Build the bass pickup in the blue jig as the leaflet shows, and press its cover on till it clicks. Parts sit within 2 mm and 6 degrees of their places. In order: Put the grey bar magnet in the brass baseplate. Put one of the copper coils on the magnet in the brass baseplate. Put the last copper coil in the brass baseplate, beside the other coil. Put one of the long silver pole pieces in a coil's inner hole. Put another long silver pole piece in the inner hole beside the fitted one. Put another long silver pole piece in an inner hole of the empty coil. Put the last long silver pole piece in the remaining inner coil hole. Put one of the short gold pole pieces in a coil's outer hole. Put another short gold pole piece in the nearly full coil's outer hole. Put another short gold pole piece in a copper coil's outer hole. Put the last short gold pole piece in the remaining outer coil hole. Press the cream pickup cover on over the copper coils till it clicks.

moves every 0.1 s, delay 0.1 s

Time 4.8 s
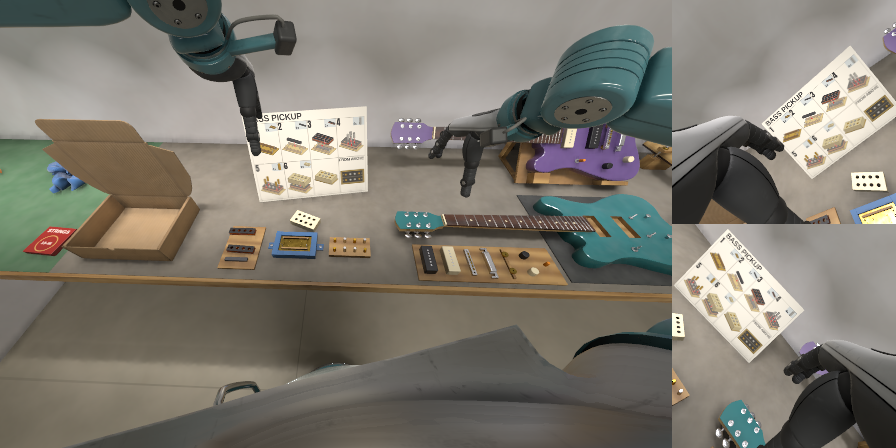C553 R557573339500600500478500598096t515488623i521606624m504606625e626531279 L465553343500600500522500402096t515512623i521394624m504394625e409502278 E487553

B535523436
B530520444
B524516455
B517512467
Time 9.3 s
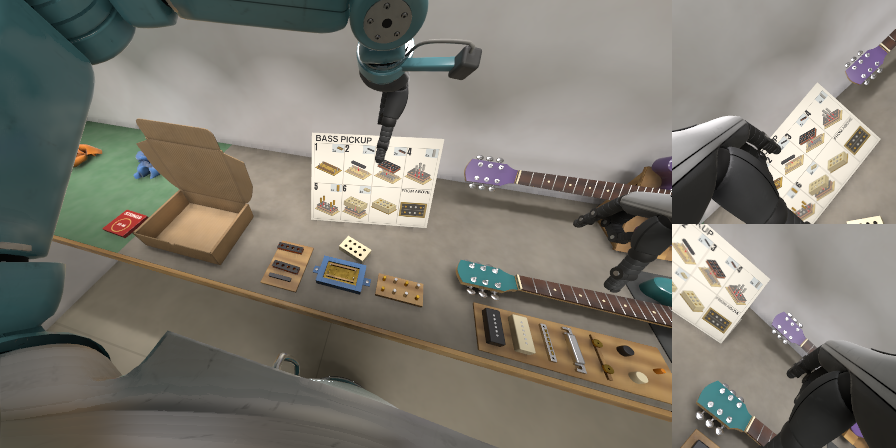C550 R601574298500600500527500596072t515488623i516605624m506544577e633531213 L522554346500600500473500404072t515512623i516394624m506456574e442503315 E516550

R492507502500497500500t500510501i500490501 L495507498500504500500t500490502i500510502
R483515504500494500500t500512501i500488501 L489515497500508500500t500492502i500508502
R472525506500491500500t500513500i500487500 L482525496500513500500t500477502i500522503m500500498
R464532508500488500500t500512500i500487500 L477532495500516500500t500497500i500502500m500501500
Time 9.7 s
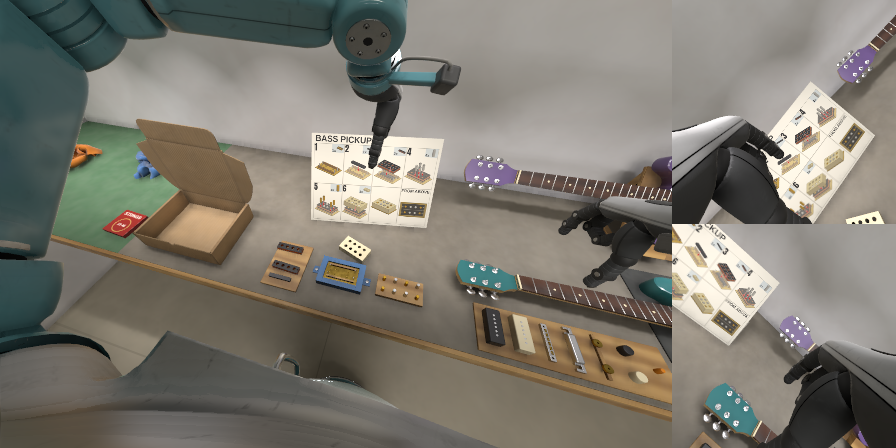C550 R594580300500600500520500598052t515501624i516591625m506544574e633531217 L518560344500600500462500408053t515499626i515408627m506456574e435506317 E516550

R460535510500486500500t500512500i500487500 L475535494500518500500t500490501i500511501m500500499
R460535510500485500500t500513500i500487500 L475535493500518500500t500509498i500490498m500500501e463521500
R460536509500485500500t500512500i500488500 L475535493499518500500t500498500i500502500e463520497
R460536509500486501500t500510500i500488500e491504540 L475535493499519500500t501480499i501519499m500500498
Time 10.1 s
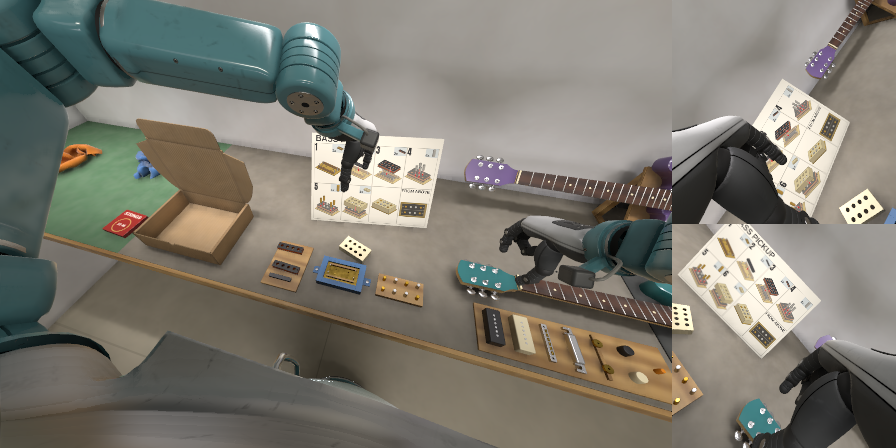C550 R577595304501600500499500600028t515516624i516575625m506544574e632532232 L508575342500600500439500421050t515497625i515409627m506456574e420516317 E516550

R459536510500486501500t500509500i500496500 L474536493500519500500t500500499i500499500m500500501
R459535510501486500500t500509500i500496500 L474536493500518500500t500510498i500489498m500500501
R459535509501486500500t500502499i500495499 L475535493500518500500t499516499i499484498
R460535509500486500500t501516495i502479494m500500498 L475535493500519500500
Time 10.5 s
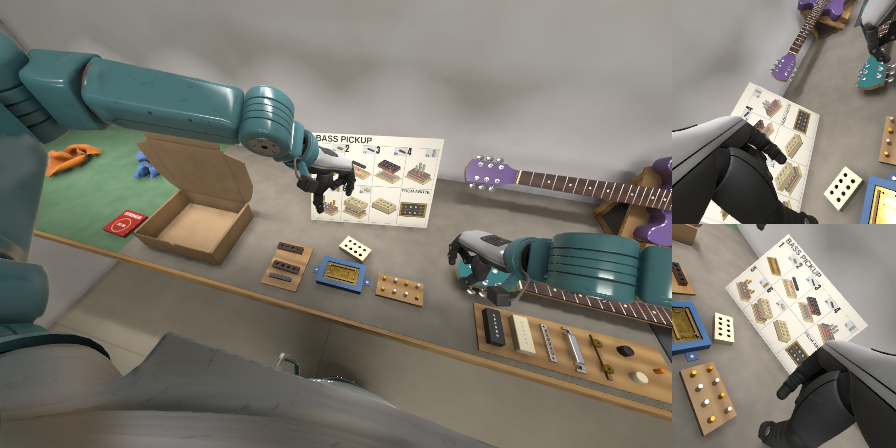C550 R560610308500600500478500598015t515526624i516567625m506544574e626537250 L497590338500600500420500440052t515498625i515407626m506456574e407526314 E516550

R461535510500485500500t500502500i500498500m500499500 L474535493500519500500
R460535510500485501500t501514497i501490497m500500499e475522534 L474535493499518500500
R461534509501486501500t499494502i498509503m500500501e474520531 L475535494500518500500
R467530507501489500500i499507502 L475536493500519500500
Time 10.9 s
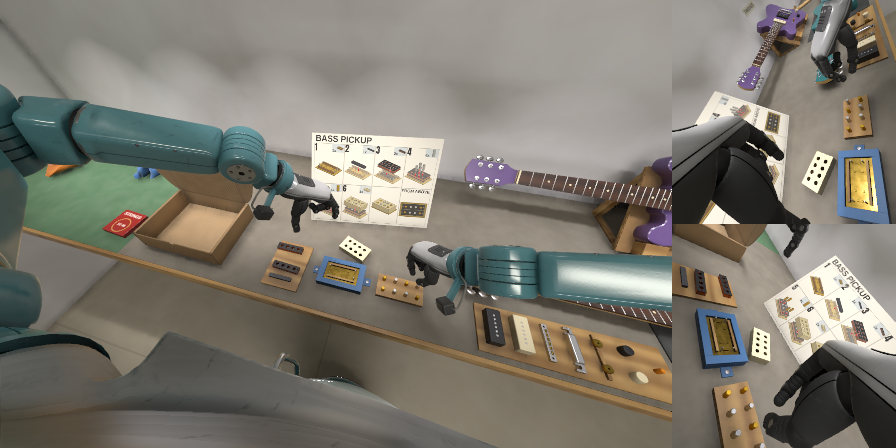C550 R545623312500600499460501592000t516536622i517557623m506544573e618544261 L487603336500600500408500460056t515502625i515405625m506456574e399532310 E516550

R476521505500492500500t499492502 L474536493500519500500
R486512504500495501500 L474535493500519500500
R495505502 L475535493500519501500
R499501500 L475535493501519501500
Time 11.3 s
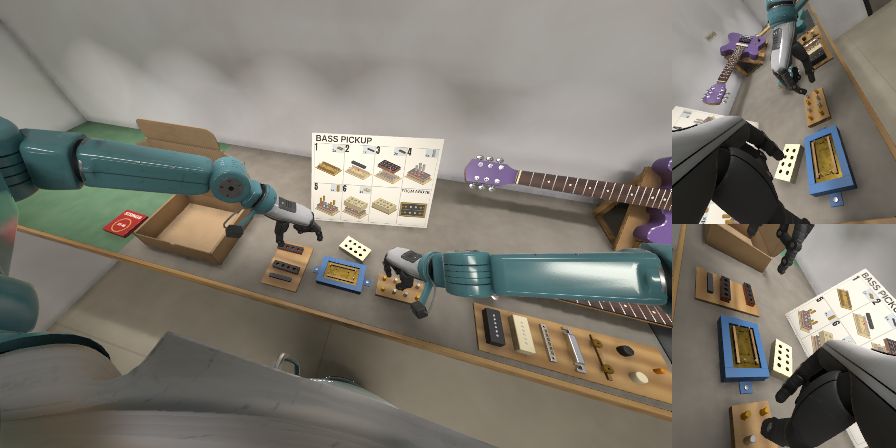C550 R536631314500600500451500587012t515528624i516565625m506544574e610551270 L475620333500600499401500490056t515502625i515405625m506456574e393540306 E516550

L475535493501519500500
L477532494500519500500e498515497
L482526495500520500500
L485524496500517500500
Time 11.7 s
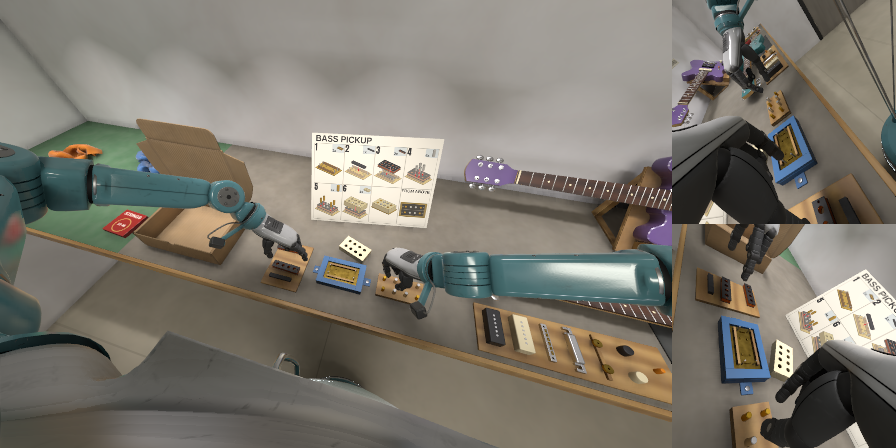C550 R536631314500600500451500587012t515528624i516565625m506544574e610551269 L466633330500600500402500517056t515502625i515405625m506456574e392547305 E516550

L482529495500511500500
L480531495
L485526496501502500500
L491516498
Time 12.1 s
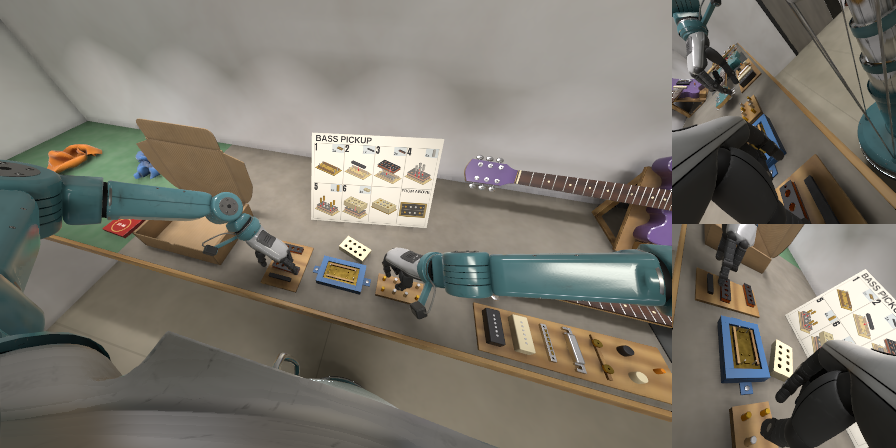C550 R536631314500600500451500587012t515528624i516565625m506544574e610551269 L459645328500600500404501527056t515502625i515405625m506456574e392554303 E516550

L497507499
hold
hold
L500506500
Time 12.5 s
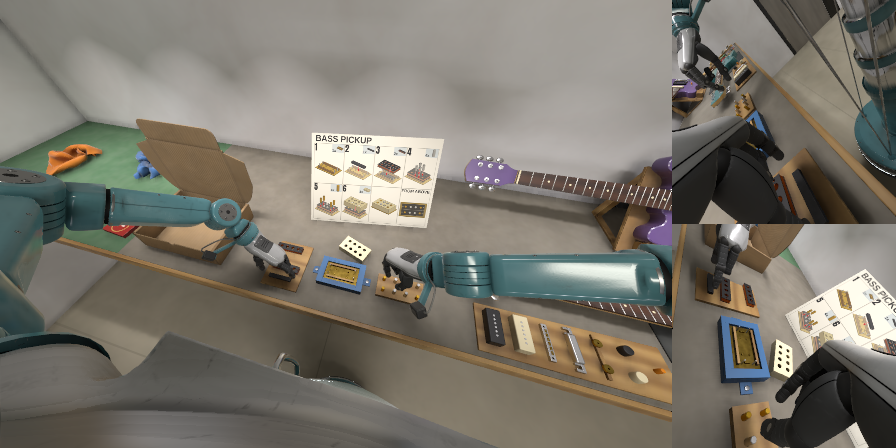C550 R536631314500600500451500587012t515528624i516565625m506544574e610551269 L458647328500600500404500528056t515502625i515405625m506456574e392555303 E516550

L500513501500499501500
L500516501
L500515501
L500512500
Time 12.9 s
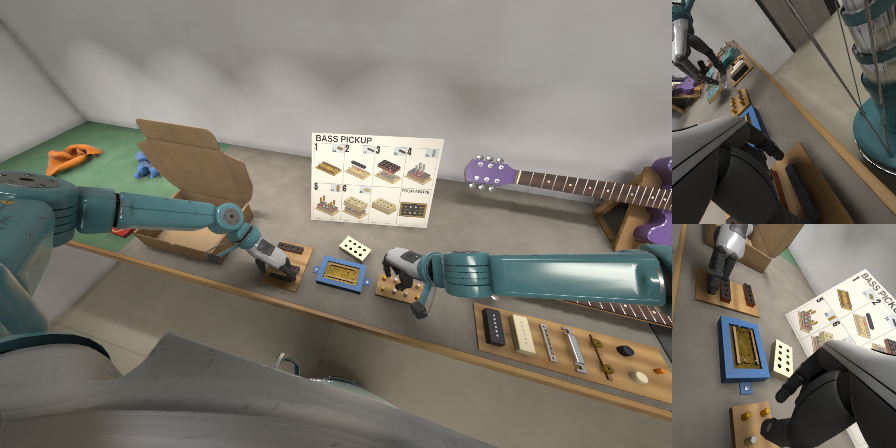C550 R536631314500600500451500587012t515528624i516565625m506544574e610551269 L458652328500600500404500527056t515502625i515405625m506456574e393557304 E516550

L500507500e504502503
L500504500
hold
hold
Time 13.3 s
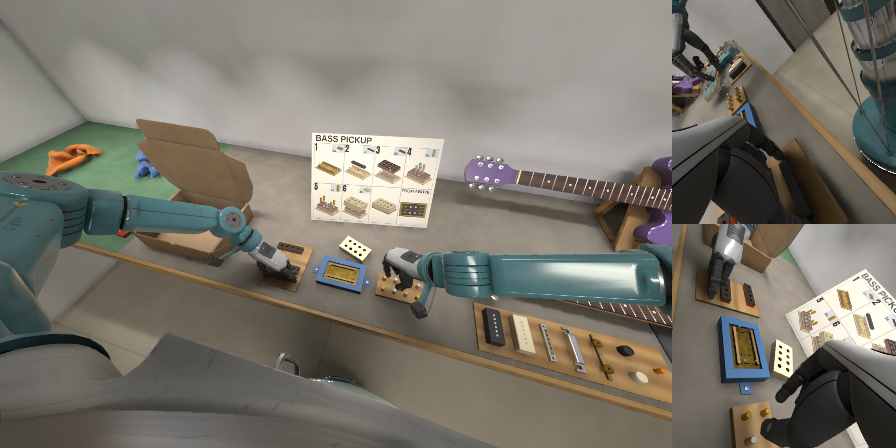C550 R536631314500600500451500587012t515528624i516565625m506544574e610551269 L458654328500600500404500527056t515502625i515405625m506456574e395558304 E516550

Lt500498500i500503500
Lt500493500i500509500
Lt500490500i500506500
Li500506500
Lt500496500i500506500
Lt500496500
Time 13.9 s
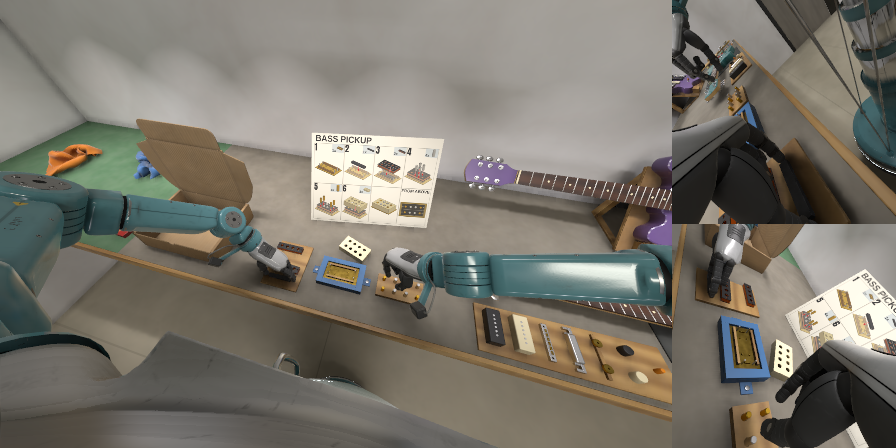C550 R536631314500600500451500587012t515528624i516565625m506544574e610551269 L458654328500600500404500527047t515495624i515411625m506456574e395558304 E516550

Lt500499500i500503501
Lt501494500i501507501m500500499
Lt501491500i501510500m500500497
hold
L498501500t500492500m500500497
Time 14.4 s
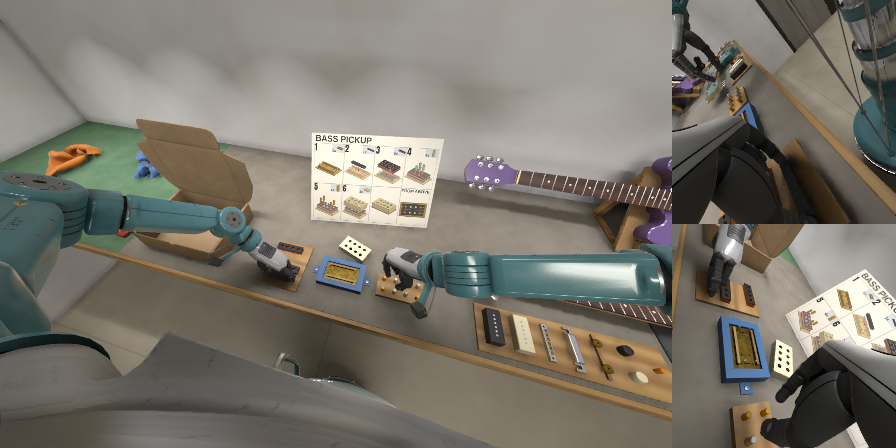C550 R536631314500600500451500587012t515528624i516565625m506544574e610551269 L458654328500600500404500527044t515494624i515413625m506456572e395558304 E516550

L498495500i501510500m500500497
L501487500m500500497
L511477500t500491500m500500497
L523473500
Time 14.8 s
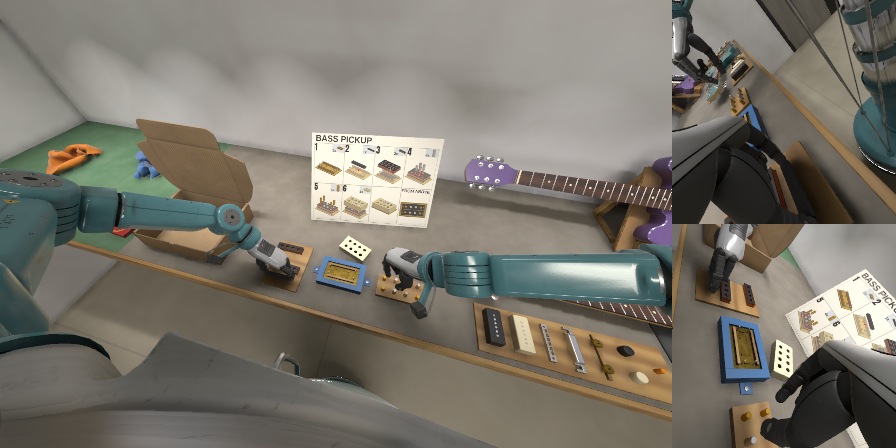C550 R536631314500600500451500587012t515528624i516565625m506544574e610551269 L459650328500600500404500527044t515494624i515413625m506456569e394557304 E516550

L537481502i500509500m500500497
L548493503e530498523
L552499502m500500497e537501525
L552499503e538502522
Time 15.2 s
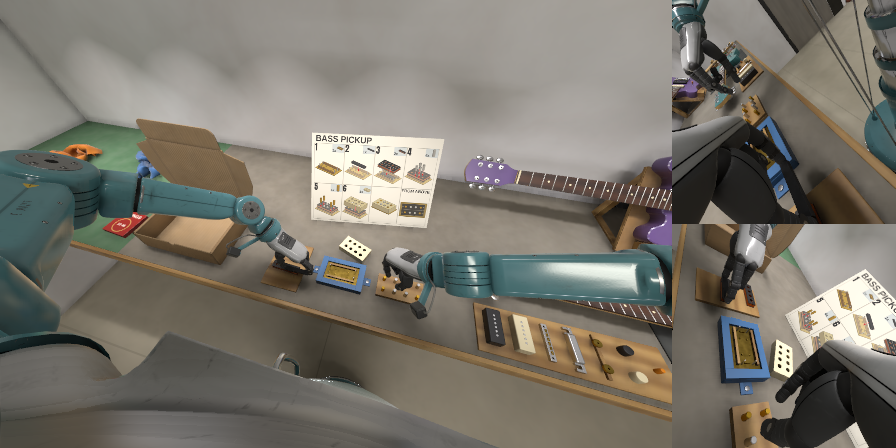C550 R536631314500600500451500587012t515528624i516565625m506544574e610551269 L478644329499600500404499527044t515494624i515413625m506456565e404554312 E516550

L552500502e541502520
L551500502m500499498e542503517
L544501502e537504512
L535503502e530505508
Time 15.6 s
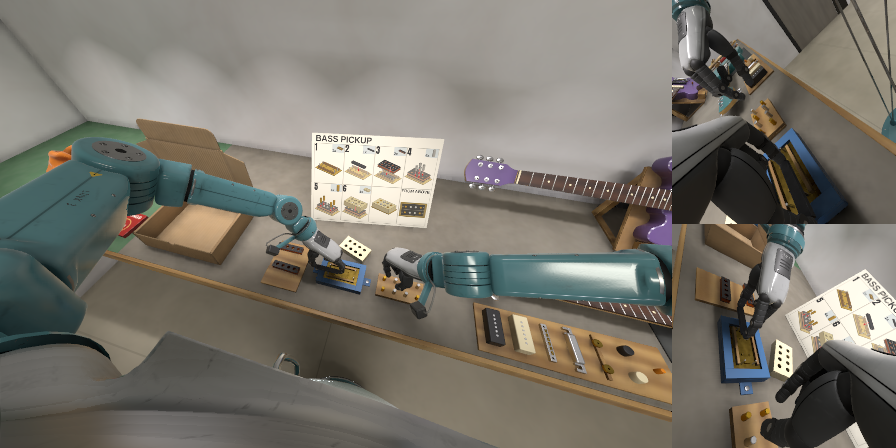C550 R536631314500600500451500587012t515528624i516565625m506544574e610551269 L498644330499600500404499527044t515494624i515413625m506455563e421555320 E516550

L521508501
L509511500
L503508500
hold
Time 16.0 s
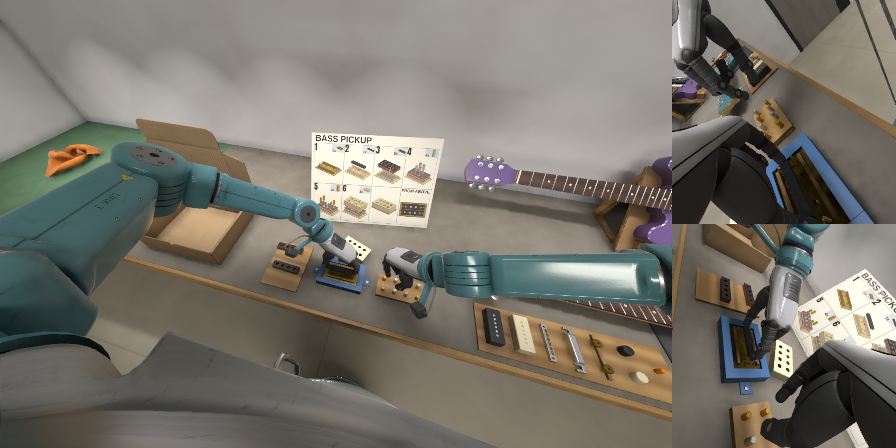C550 R536631314500600500451500587012t515528624i516565625m506544574e610551269 L504648330499600500404499527045t515494624i515413625m506455562e427558320 E516550

hold
L499500500
hold
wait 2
L500501501
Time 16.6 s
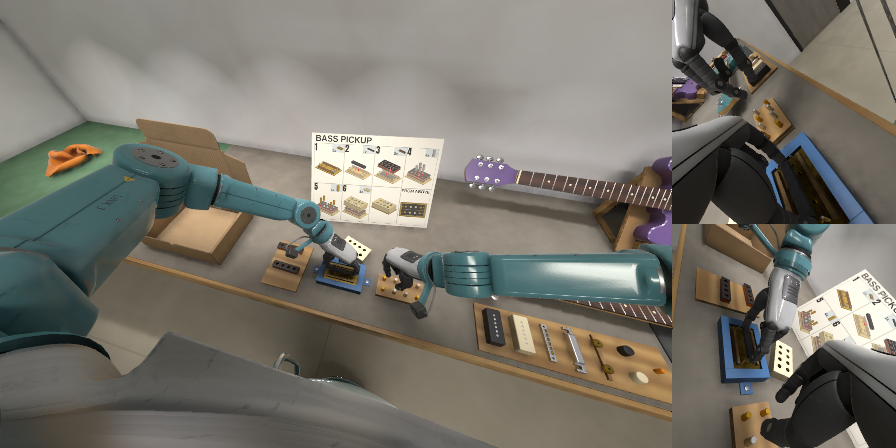C550 R536631314500600500451500587012t515528624i516565625m506544574e610551269 L504648330500600500404500527045t515494624i515413625m506455562e427558320 E516550

L500502502
L500504501
L500505500
L500505500
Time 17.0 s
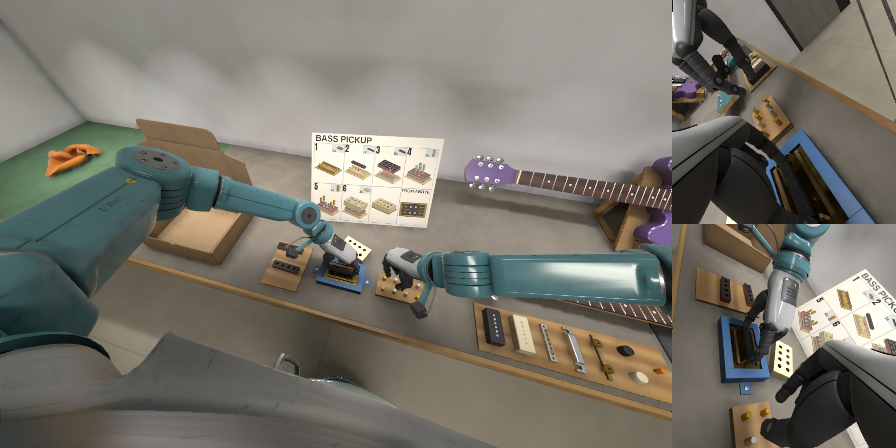C550 R536631314500600500451500587012t515528624i516565625m506544574e610551269 L504649330499600500404499527045t515494624i515413625m506455562e428560320 E516550

L500505500
L500504500
L500502500
hold
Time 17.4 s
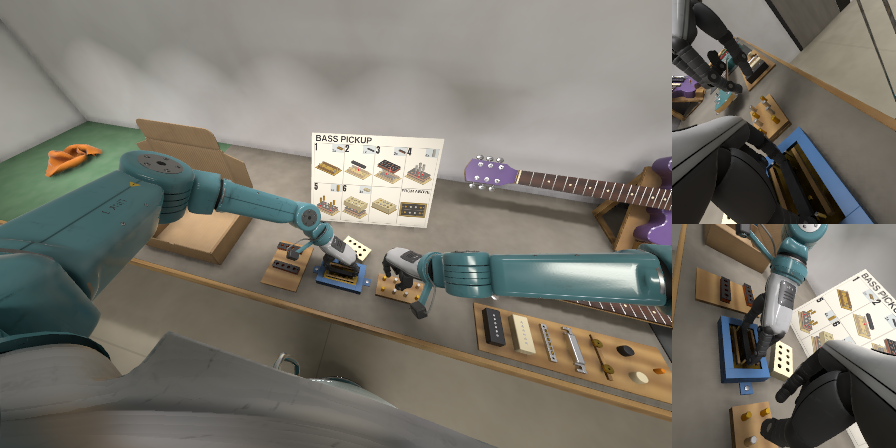C550 R536631314500600500451500587012t515528624i516565625m506544574e610551269 L504651331499600500404499527045t515494624i515413625m506455562e428561320 E516550

hold
Lt500494500i500506500
Lt500499500i500501500
Lt500501500i500499500
Lt500501500i500499500
L500501500t500502500i500498500
Lt500502500i500498500
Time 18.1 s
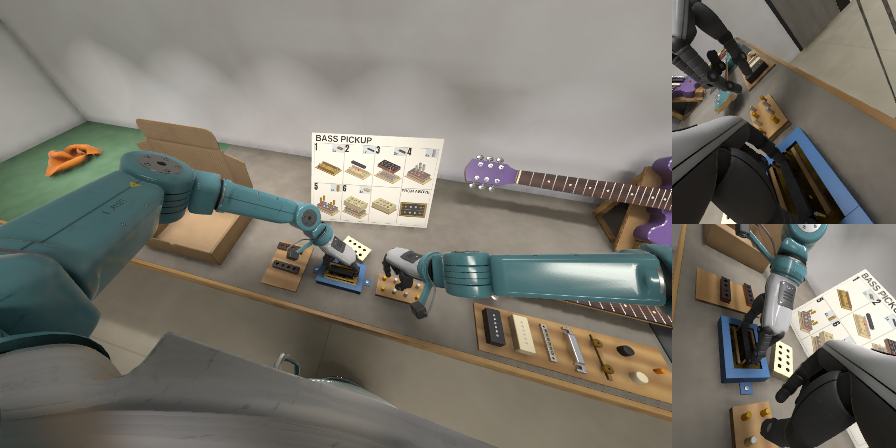C550 R536631314500600500451500587012t515528624i516565625m506544574e610551269 L504651330500600500404500527047t515496624i515411625m506455562e428561320 E516550

hold
Li500499500
hold
L501499500
L503498500
L503498499i500499500m500500501
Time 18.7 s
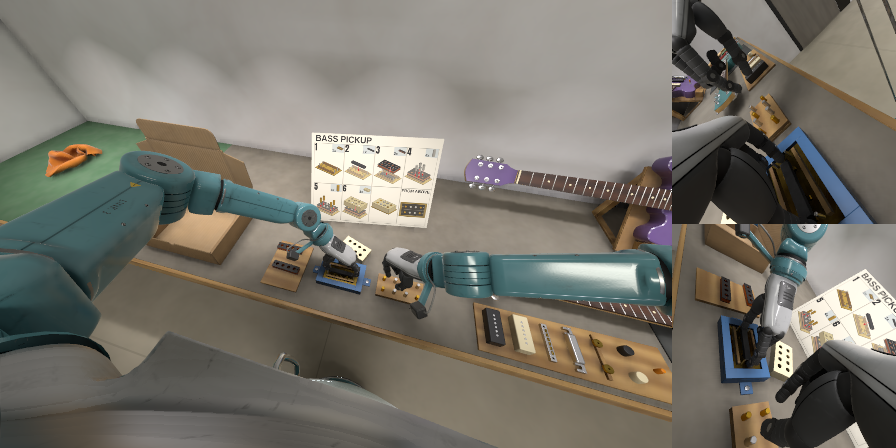C550 R536631314500600500451500587012t515528624i516565625m506544574e610551269 L505651330499600500404499527049t515497624i515410625m506455562e428561320 E516550

L502499499m500501505
L501499500i501500500m500502507
L501497500m500501507
L500490500m500500505
